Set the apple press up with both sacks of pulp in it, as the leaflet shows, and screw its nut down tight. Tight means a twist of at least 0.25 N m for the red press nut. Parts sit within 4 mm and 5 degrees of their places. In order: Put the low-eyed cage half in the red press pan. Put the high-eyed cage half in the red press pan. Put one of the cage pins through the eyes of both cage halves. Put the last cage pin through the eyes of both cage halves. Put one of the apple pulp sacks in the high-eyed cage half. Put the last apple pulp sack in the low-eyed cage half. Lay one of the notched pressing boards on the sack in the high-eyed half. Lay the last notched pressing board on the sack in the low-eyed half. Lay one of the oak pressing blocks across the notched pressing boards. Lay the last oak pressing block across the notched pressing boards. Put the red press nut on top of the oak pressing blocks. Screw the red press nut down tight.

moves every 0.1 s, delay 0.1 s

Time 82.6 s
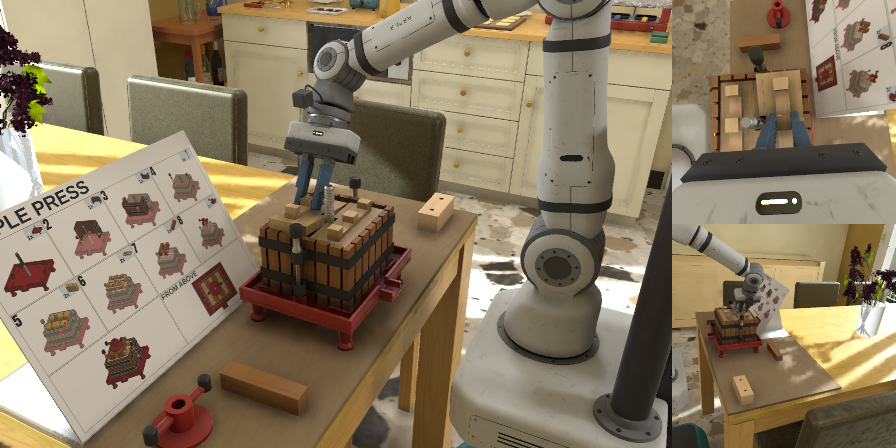C528 R487614474476585453411500545020e577526465

hold
hold
R497504497497500501500
R497497497493500503500
R496489497490501504500
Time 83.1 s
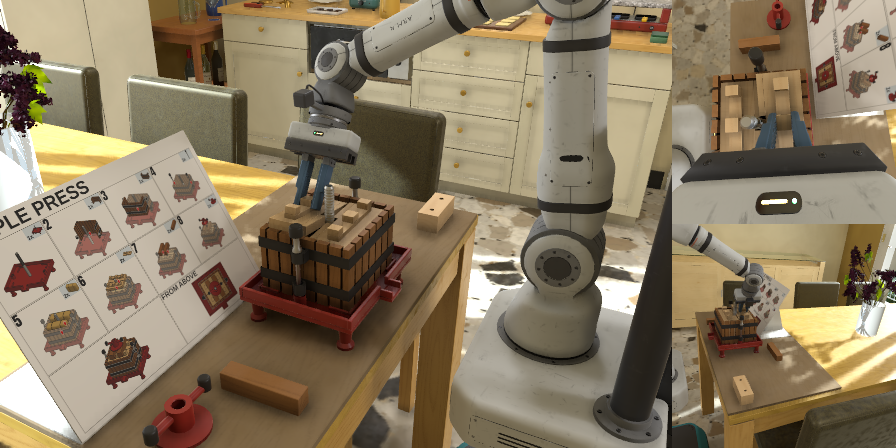C528 R487614474475584451411500545020e577526465

R496483497489501505500
R495484500489501505500
R495488504491500504500
R496494505495500503500
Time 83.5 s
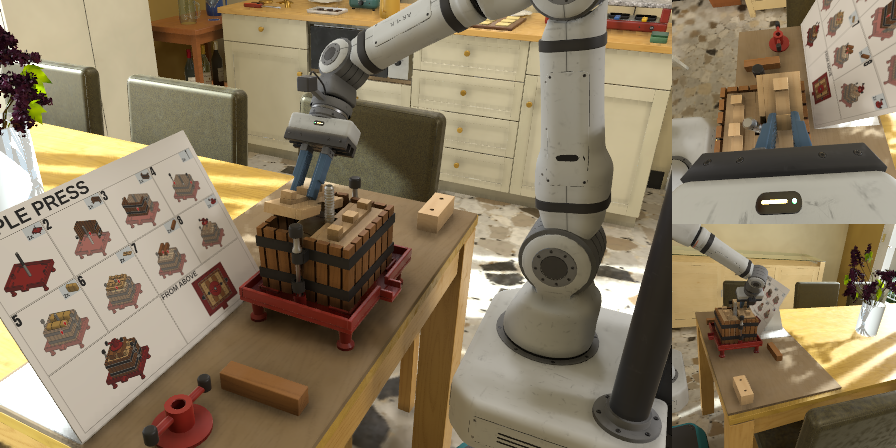C528 R485609474470574440411501546020e576526466

hold
hold
R500501502505499499500
R501502501510499497500
